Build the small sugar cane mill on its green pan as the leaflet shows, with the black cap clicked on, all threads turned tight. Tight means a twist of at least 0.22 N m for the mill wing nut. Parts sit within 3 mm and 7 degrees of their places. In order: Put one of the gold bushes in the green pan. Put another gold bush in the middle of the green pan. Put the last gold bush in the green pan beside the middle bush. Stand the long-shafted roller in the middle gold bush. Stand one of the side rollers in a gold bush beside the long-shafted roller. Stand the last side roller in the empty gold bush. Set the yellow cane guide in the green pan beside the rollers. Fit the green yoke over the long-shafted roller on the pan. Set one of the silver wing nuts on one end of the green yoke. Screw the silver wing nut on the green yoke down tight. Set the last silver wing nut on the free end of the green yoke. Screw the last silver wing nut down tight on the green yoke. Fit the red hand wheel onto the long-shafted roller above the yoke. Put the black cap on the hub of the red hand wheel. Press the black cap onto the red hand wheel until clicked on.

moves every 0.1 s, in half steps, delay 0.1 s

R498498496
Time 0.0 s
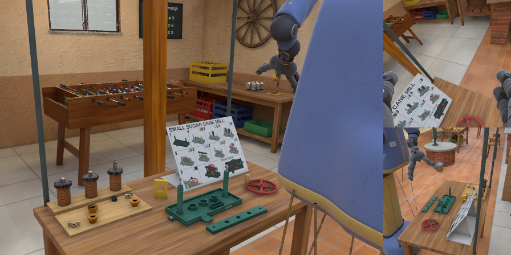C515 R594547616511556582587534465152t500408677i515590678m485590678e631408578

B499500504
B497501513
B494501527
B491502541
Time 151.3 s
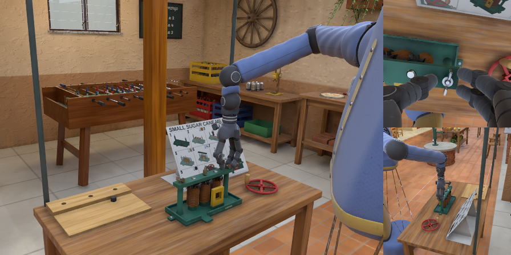C515 R541630582500600500572500569028t500474677i515524678m485525678e632501618

Rt500505500i500495500m500496500
Rt500505500i500495500m500496500
Rt500505500i500495500m500496500
Rt500505500i500495500m500496500
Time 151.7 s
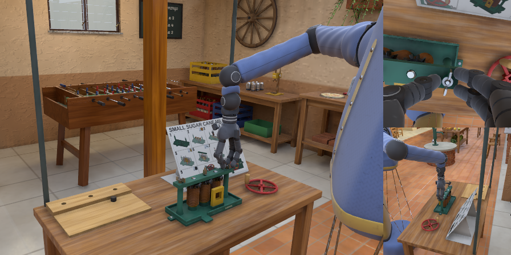C515 R541630582500600500572500569017t500480677i515518678m485521678e632501618

Rt500505500i500495500m500496500
Rt500500499i500499500m500496501
Rt500499499m500496500
Ri500500499m500495500
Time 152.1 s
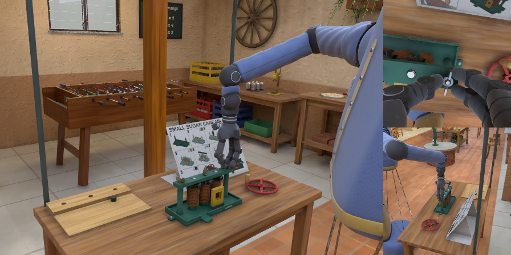C515 R541630582500600500572500569012t500482677i515516679m485516678e632501618

Rm500494500
hold
Ri500499500m500499500
Rt500510496i500492497m500493496
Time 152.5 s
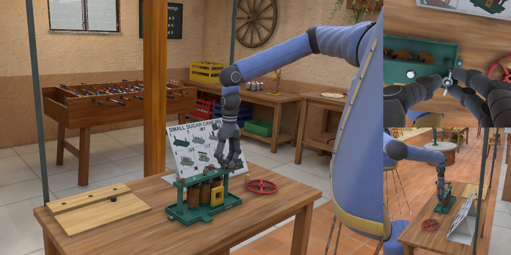C515 R541630582501600500572500569010t500482676i515516678m485512678e632501618

Rt500515494i500488496m500490495
hold
Rt500515494i500487495m500489495
Rt500517493i500485494m500487494
Rt500518491i500484493m500486493
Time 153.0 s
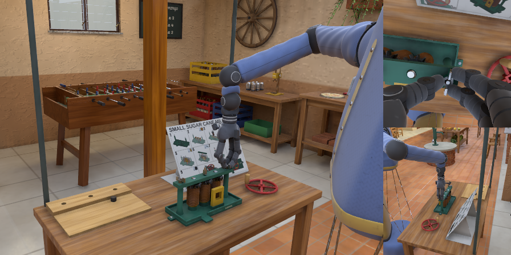C515 R541630582500600500573500569005t500485675i515514678m485510677e632501618

Rt500519492i500483493m500485494
Rt500521490i500481492m500483492
Rt500524488i500478490m500480491
R502498498500518500500t500526486i500476489m500478489
R502498498500544500500
R502498498502570500500
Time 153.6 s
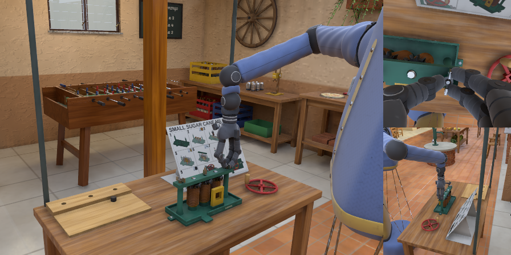C515 R541630582500600499578500562000t500489673i515513677m485510678e633501618

R500500498502588500500t500519490m500477488
R500500498500598500500
R502500498500602498500e500498500
R502500498500602498500
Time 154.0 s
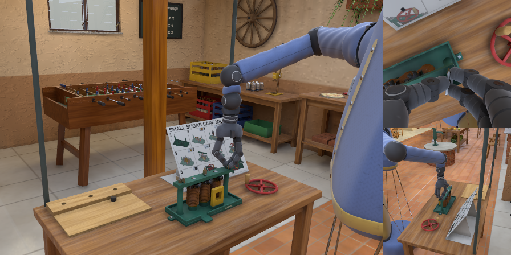C515 R541629582499600499600501504000t500492671i515512677m485510678e634502618

R500500498500602498500
R500500496500598498500
R502500496500592500500
R500500496500580500500e502498500
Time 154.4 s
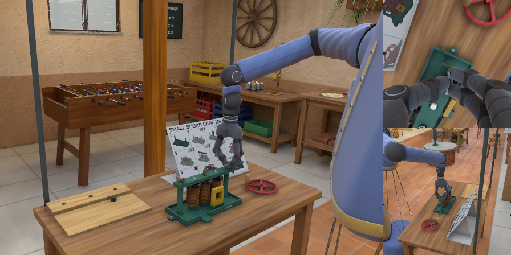C515 R541629582500600500578500438000t500492672i515512677m485511678e634504618

R500500496498564500500
R500498496498554498500
R500498496498550500500
R500500496498548500500
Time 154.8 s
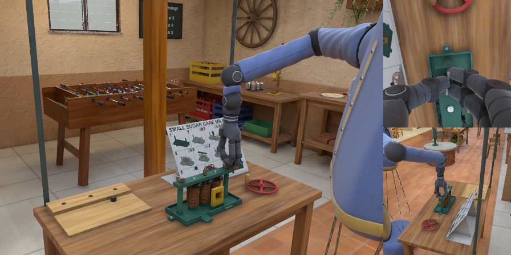C515 R541629582500600500543500410000t500492672i515511677m485511678e634503618

R500500496498548500500
R500500496498548500500
R500500496498550500500
R500500496498550500500e500498498
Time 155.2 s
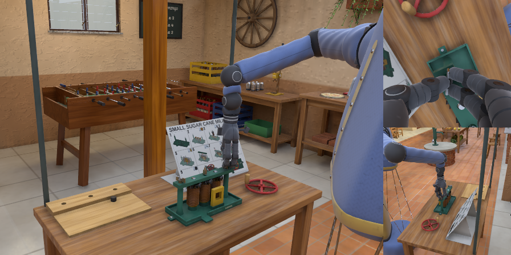C515 R541629582500600500510500401000t500492672i515511677m485511678e634504618

R500500496498548500500
R500500496498548500500
R500500496498550500500i500481491m500475488
R500500496498546500500
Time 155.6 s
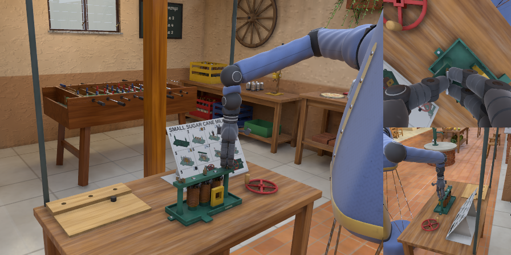C515 R541629582500600500476500403000t500492672i515510677m485511678e634504618

R502500496500534502500
R502500498500522502500t500520489i500484491m500474486
R502500498498518500500
R502500498498518500500
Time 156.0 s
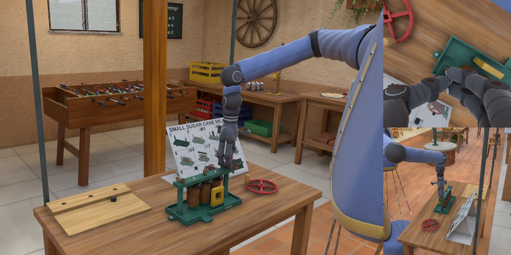C515 R541629582500600501455500411000t500492672i515508676m485512679e634505618

R502500496498518500500
R502500496500518500500e504498500
R502496498500496500500
Ri500486493m500472486
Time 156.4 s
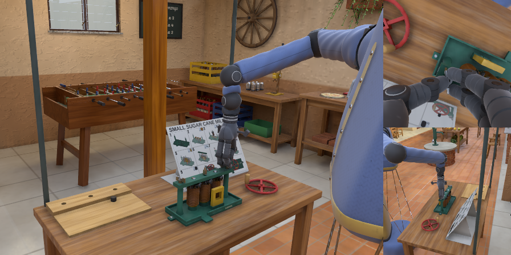C515 R541629582500600501448501415000t500492672i515508676m485512679e634504618

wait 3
Rt500513493i500490495m500482491
Rt500503498i500498499m500496498
Rt500499500i500501500m500501500
Rt500497500i500502500m500502500
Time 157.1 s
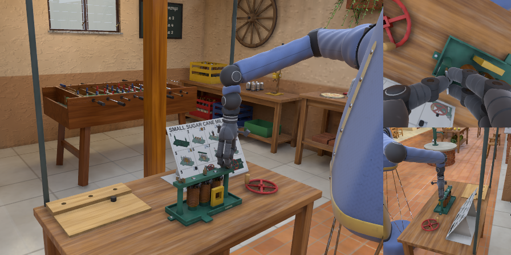C515 R541629582500600500452500412000t500491672i515510677m485514679e634504618

Rt500496501i500503500m500503500
Rt500493501i500507500m500506499
Rt500479504i500517501m500517499
Rt500465503i500524501m500523499
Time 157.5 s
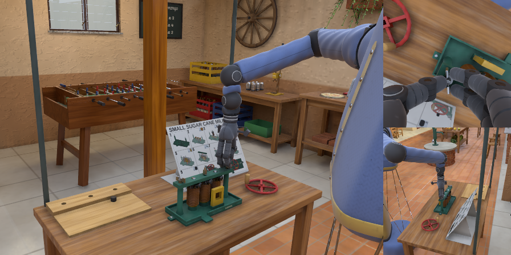C515 R541629582500600500452500412013t500483673i515517677m485520678e634504618

R500498496t500464503i500528501m500526500
Rt500469501i500529500m500527500
Rt500474501i500529500m500527500
Rt500475500i500529500m500528500
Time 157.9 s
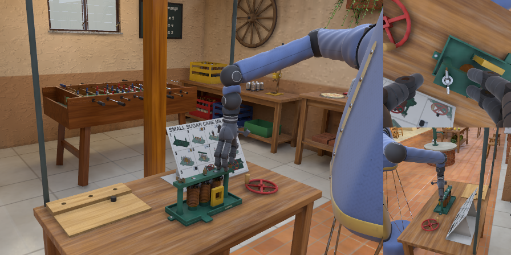C515 R541629582500600500452500413086t500443677i515551678m485552678e634504618

Rt500477501i500529500m500527500
Rt500473500i500526500m500528500
Rt500482500i500518500m500516500
Ri500512499m500513499
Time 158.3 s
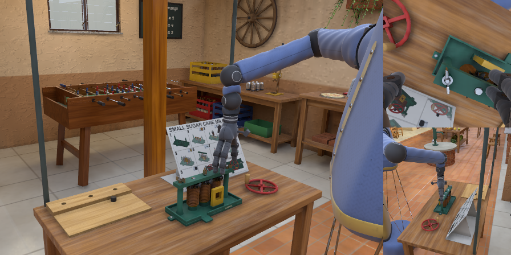C515 R541629582500600500452500412151t500412678i515584679m485585679e634504618

Rt500496499i500507499
Ri500504500
hold
hold
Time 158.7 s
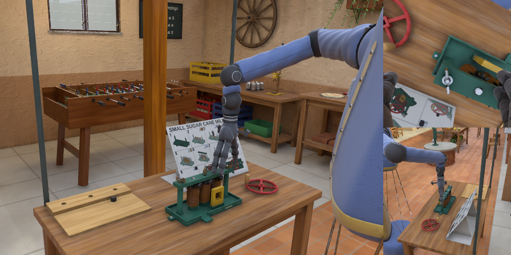C515 R541629582500600500452500412152t500407676i515591678m485591678e634504618

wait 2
R502492496
R504476498
R510466499502494502500
R524470505505478505500
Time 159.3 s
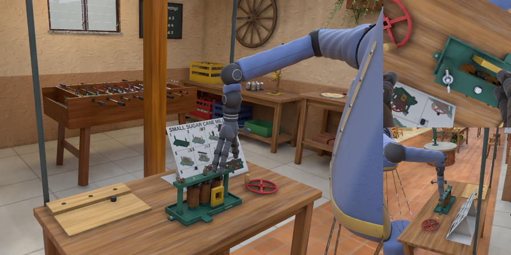C515 R542626582499600500453500412152t500407676i515591678m485591678e637504618

R537482508511464505500
R543492511513452506500
R539498511516446504500
R537502510516446504500
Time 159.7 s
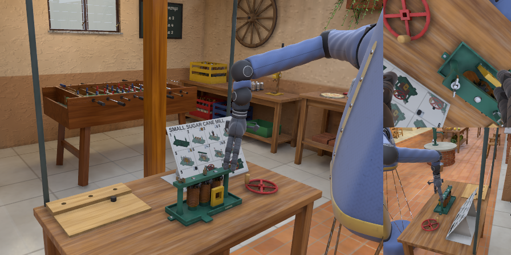C515 R549624585494599508483507402152t500407676i515591678m485591678e649506617

R535506510516446502500
R537508514516446500500
R537510514516446498500
R535512514517446496500
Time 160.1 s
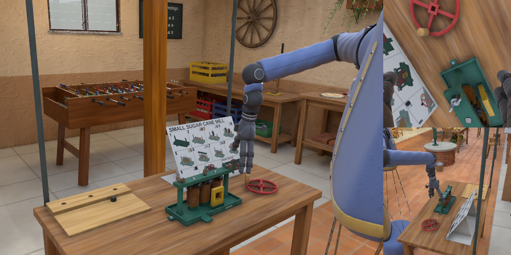C515 R557626589489598516522518404152t500407676i515591678m485591678e660508615

R532514516517444494500
R530516516515444492500
R530518516513446490500
R528518517511446489500
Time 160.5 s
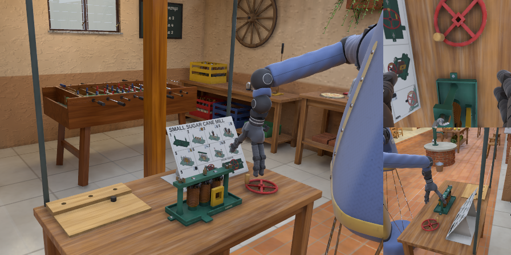C515 R563630593487597521559525423152t500407676i515591678m485591678e668510613

R530518518512446487500
R528518517510446485500
R528518517508446485500e532508488
R528518519506446485500e534510486
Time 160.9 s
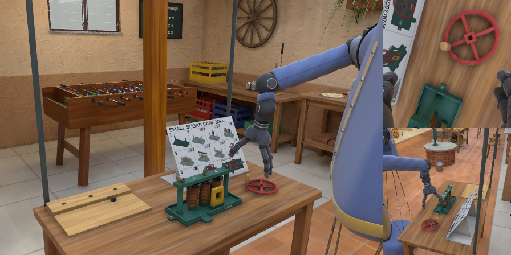C515 R569635597488597522586521454152t500407676i515591678m485591678e674511611

R528518519504446484500e532510488
R526518519500444484500
R526520519498444484500
R526518519498446484500
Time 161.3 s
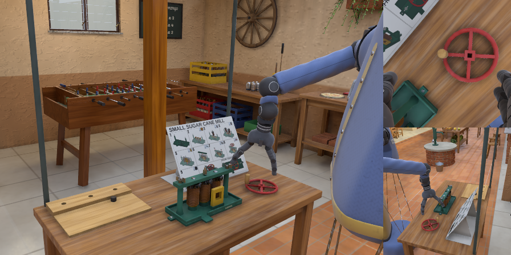C515 R575640602491598518599510497152t500407676i515591678m485591678e679512609

R526518519496446483500
R526518519494446485500
R524518519491444487500
R526520519489444489500
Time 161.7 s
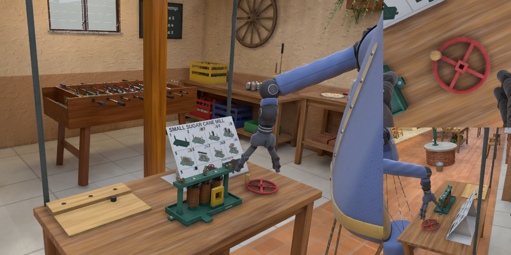C515 R579644606495599511595501531152t500407676i515591678m485591678e680512608

R526520519489446489500
R522518517489452491500
R521516513489458493500
R517516510492470497500
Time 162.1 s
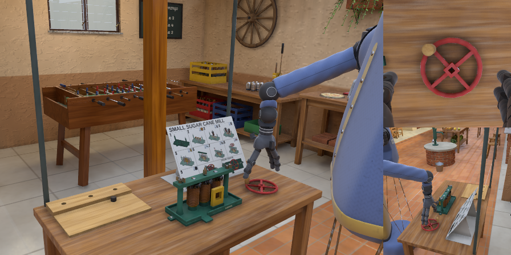C515 R584648609500600501578499562152t500407676i515591678m485591678e680512608

R515514508496484500500
R510508501498494500500
hold
hold
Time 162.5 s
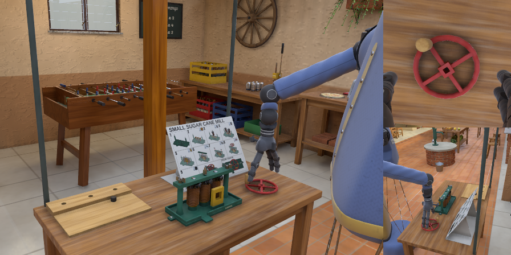C515 R586651611500600499573501568152t500407676i515591678m485591678e680512608

R500508498502500500500
R498520498
R498536496
R498546496
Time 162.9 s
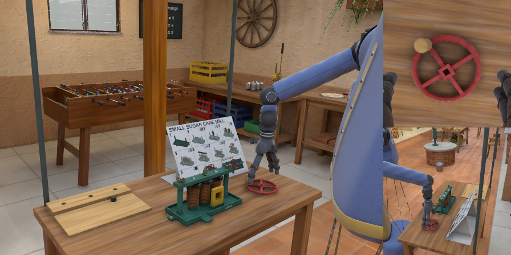C515 R586655610500600500573500568152t500407676i515591678m485591678e678512609

R500548496
R500542498
R500530496
R500518498
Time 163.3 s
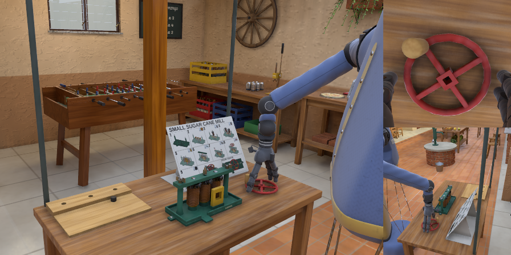C515 R586665610500600500573500568152t500407676i515591678m485591678e672513611

hold
hold
R500498496t500501500
hold
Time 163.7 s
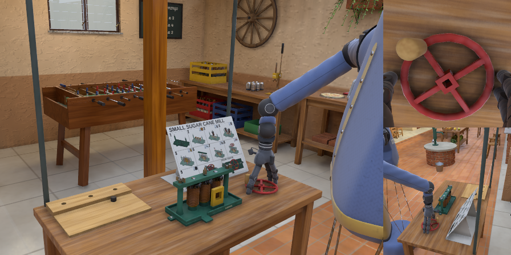C515 R586666610500600500573500568152t500408676i515591678m485591678e671513611

Rt500505500i500495500m500495500
Rt500513500i500487500m500487500
Ri500488500
Rt500507500i500496500m500497500
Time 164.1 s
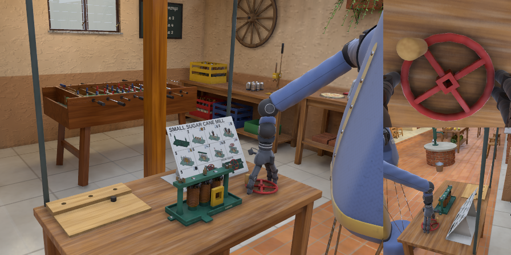C515 R586666610500600500573500568145t500415676i515583678m485583678e671513611

Rt500510504i500494503m500493503
Rt500525507i500483506m500482506
Rt500535506i500473506m500471506
Rt500534505
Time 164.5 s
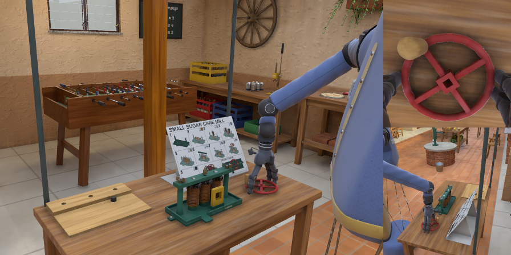C515 R586666610500600500573500568142t500418678i515582679m485582679e672513611

Rt500536503i500471504m500470504
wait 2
Rt500536504
hold
R500496496
R500486496
R498470496
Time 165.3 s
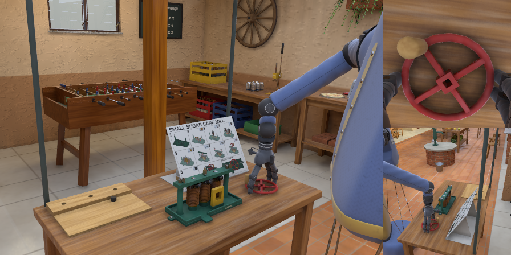C515 R586665610500600500573500568142t500417677i515581679m485582679e672513611

R491448493500512500500
R488432486500526500500
R480420482500540500500
R476418479500548500500
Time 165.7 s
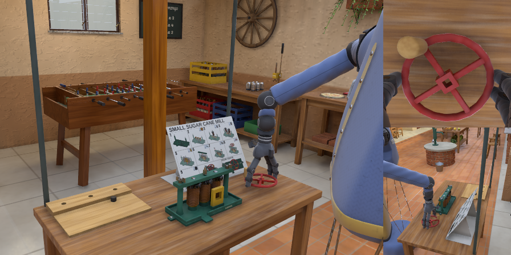C515 R583654608500600500583500555142t500417677i515581679m485582679e676512610

R469418476500554500500
R463422473500554500500
R457426471500554500500
R456430465500552498500
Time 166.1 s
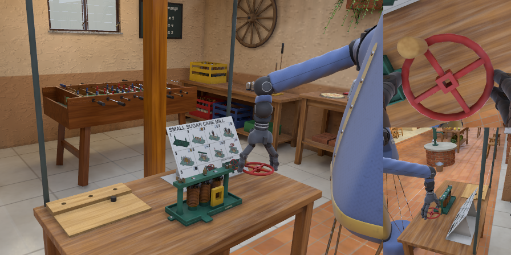C515 R575638604500600500598500519142t500417677i515581679m485581679e675511610

R452436462500552498500
R446440459500554500500
R443446457500554500500
R443452453500552500500
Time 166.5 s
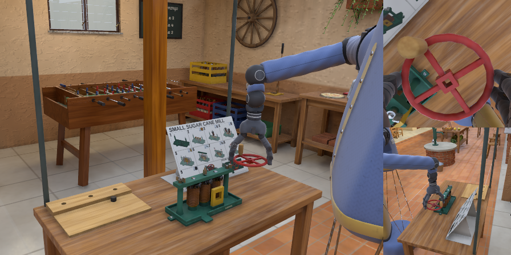C515 R565627596500600500598500480142t500417677i515581679m485581679e665510613

R439456452500552500500e435490518
R437462452500554500500e432486516
R435466452500554500500e426486513
R435472450500554500500e424490513
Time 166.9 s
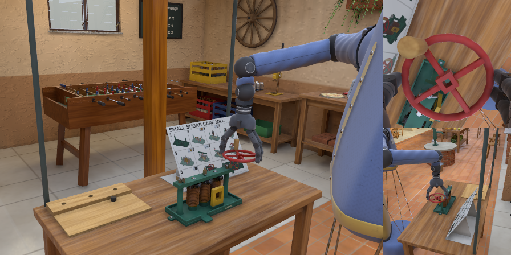C515 R550619585501600500580500440142t500417677i515581679m485581679e650508617

R434476448500552502500e423490507
R432480448500552502500
R432486450500554500500
R432492450500554500500
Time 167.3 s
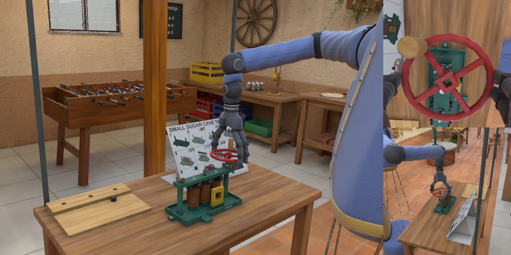C515 R537617577500600500555500417142t500417677i515581679m485581679e631506618

R432496450500552502500
R435498452500550502500
R443502457500542500500e420460492
R452504462500534500500e423450489
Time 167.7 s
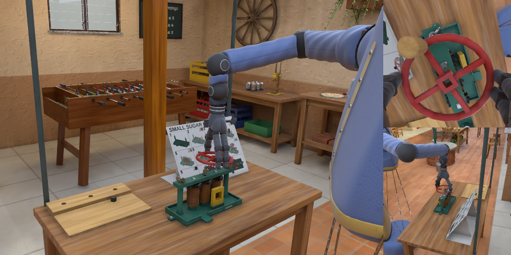C515 R523619567500600500520500402142t500417677i515581679m485581679e613504618

R461502471500522500500e443462491
R474500479500510500500
R491498491
hold
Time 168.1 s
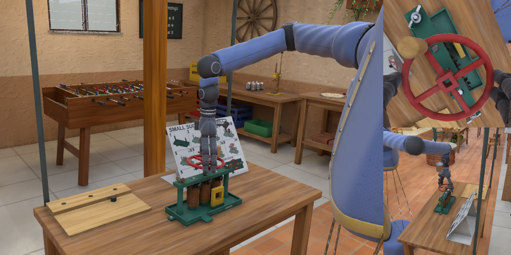C515 R517620563501600500513500401142t500417677i515581679m485581679e604499616

R502494498
hold
hold
hold
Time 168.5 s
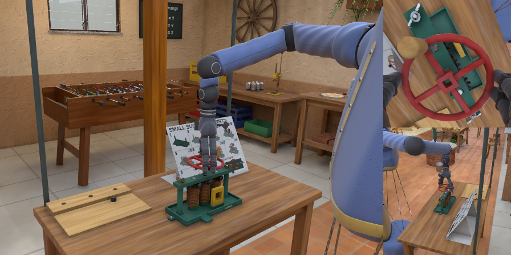C515 R518620563500600500513500401142t500417677i515581679m485581679e604499616

R500496496
R500500496502500496500
R498504496503500494500
R498504496503500494500
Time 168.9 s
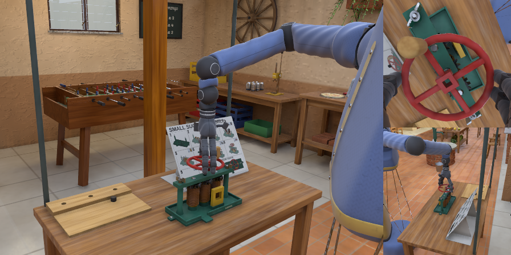C515 R517621563502600500513500401142t500417677i515581679m485581679e601499616

R500504496
R500504496
R502504496
R502504498
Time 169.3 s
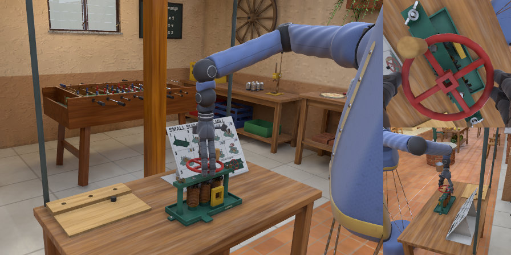C515 R517623563504600501513500401142t500417677i515581679m485581679e599500615

R502506498
R500506496
R500506496
R500504498502502500500
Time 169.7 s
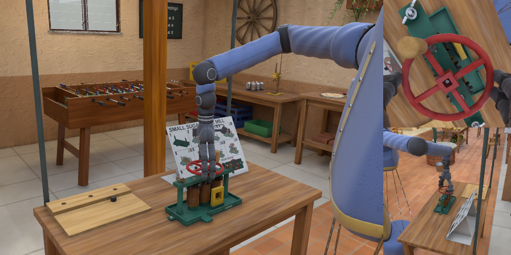C515 R517626563504600501513501401142t500417677i515581679m485581679e599501615

R500504498502506500500
R500504496500508500500
R500506496500508500500
R500506498500510500500
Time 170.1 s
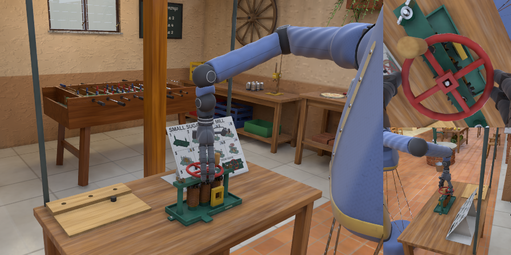C515 R517629563504600501507501400142t500417677i515581679m485581679e598503615

R502502498
R502498496500504500500
hold
hold
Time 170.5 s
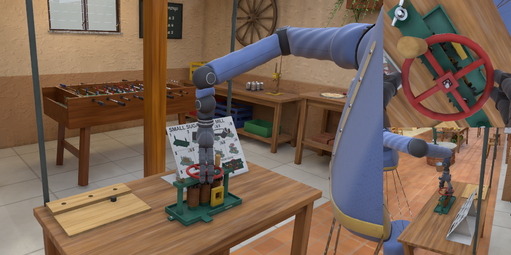C515 R517629563504600501504501400142t500417677i515581679m485581679e598503615

hold
R500498498t500527504i500480504m500478504
Rt500509502i500493502m500493502
Rt500499500i500501500m500501500
Rt500498500i500502500m500502500
Rt500497500i500503500m500503500
Rt500497500i500504500m500504500
Rt500494500i500505500m500505500
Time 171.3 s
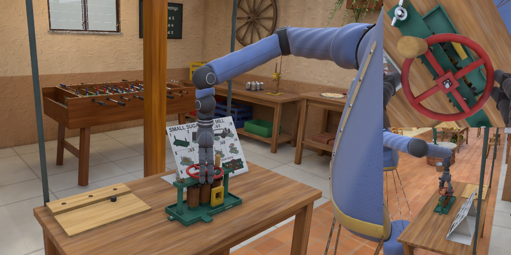C515 R517629563504600501504501400149t500413677i515585679m485585678e598503615

Rm500504500
Ri500503500m500503500
hold
hold
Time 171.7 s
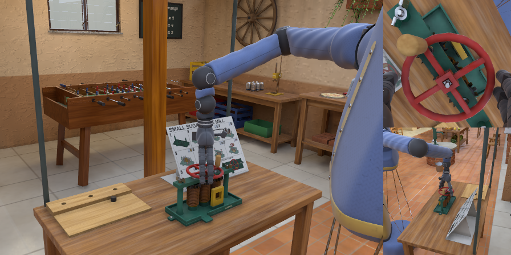C515 R517629563504600501504501400152t500408677i515591679m485591678e598503615

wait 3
R502494496i500500499
R502486496
R500476496e504488500
R500464498e508482501
R500458498e510482501
